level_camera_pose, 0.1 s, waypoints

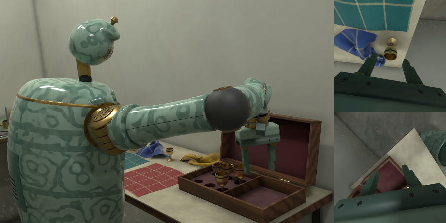R 222 413 1076, 2 100 -1, -99 2 -15, 60. L -224 493 1892, 38 90 20, -47 0 88, 64. Base. Camera 586, -2 21 98, 100 8 0
R556603519502600499401502485060 L444623723538590520453500588064 B500500500

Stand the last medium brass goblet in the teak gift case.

L448633725538590520453500588061
